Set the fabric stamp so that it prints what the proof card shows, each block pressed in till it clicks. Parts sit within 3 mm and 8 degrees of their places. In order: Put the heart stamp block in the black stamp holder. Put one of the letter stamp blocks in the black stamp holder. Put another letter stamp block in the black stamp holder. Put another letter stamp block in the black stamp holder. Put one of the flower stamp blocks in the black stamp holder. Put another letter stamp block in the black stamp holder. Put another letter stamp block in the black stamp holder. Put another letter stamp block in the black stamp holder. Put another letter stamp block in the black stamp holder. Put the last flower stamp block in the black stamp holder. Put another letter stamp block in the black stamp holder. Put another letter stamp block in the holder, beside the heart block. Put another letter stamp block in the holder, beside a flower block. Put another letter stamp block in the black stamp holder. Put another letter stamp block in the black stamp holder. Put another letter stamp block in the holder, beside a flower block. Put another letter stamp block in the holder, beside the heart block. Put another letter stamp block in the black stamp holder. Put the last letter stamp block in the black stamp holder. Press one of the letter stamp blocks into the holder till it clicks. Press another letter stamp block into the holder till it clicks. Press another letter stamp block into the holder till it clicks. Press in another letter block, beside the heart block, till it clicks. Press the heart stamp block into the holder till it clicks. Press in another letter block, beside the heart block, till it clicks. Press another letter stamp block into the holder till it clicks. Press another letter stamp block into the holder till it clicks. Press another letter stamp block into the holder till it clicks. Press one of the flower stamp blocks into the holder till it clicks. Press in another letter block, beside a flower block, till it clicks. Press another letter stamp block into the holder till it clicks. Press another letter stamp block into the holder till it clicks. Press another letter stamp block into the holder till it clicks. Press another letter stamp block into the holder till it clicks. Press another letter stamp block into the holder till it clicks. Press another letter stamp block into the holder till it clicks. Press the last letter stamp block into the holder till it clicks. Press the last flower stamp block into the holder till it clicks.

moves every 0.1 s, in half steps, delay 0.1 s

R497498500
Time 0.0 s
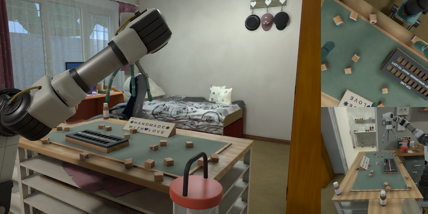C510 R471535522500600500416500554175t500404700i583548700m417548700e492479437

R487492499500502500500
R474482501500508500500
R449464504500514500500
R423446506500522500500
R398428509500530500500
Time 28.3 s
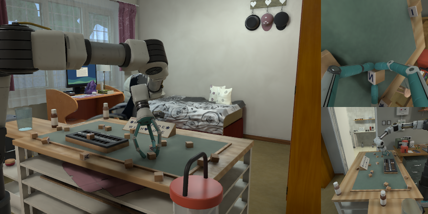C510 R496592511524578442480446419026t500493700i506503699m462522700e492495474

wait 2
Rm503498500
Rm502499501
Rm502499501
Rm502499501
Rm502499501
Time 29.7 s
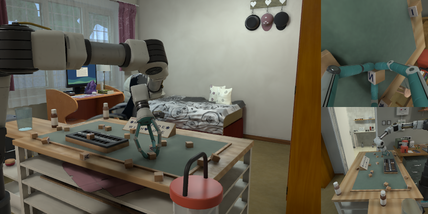C510 R496592511524578442480446419020t500493699i506503699m469518702e492495474

hold
Rt500500501
R497494500t500501501i499500500
R497480500i498500500
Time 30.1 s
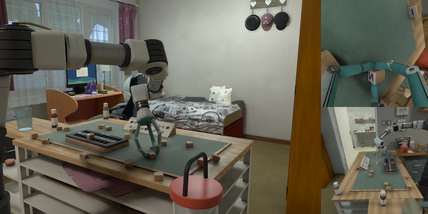C510 R496592511524578442480446419020t500493700i506503699m469518702e492495474

R494462502502500503500t500502500i497500500
R483442510509498509500t500502499e513464483
R469428522517494517500t500500499i497500499
R450426541527490527500
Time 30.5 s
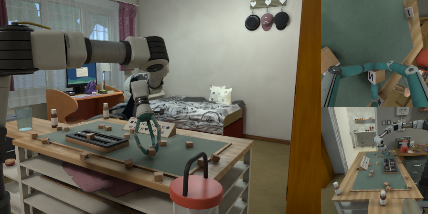C510 R494587512523580444482447417019t500494700i506504700m469518702e493493473

R435430554534486534500
R427444562542484541500i500500499
R425454564547482542500
R428464561550482543500
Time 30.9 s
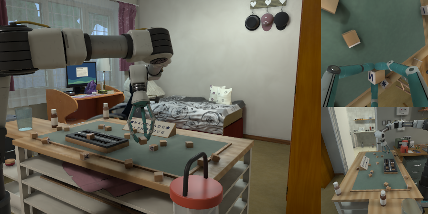C510 R484578521511591461497461408020t500493700i506503699m469518702e496487467

R430472557552480542500t500501500i499500500
R430478557552480539500t500502500
R432482556554480538500i498500501
R432484556556480536500
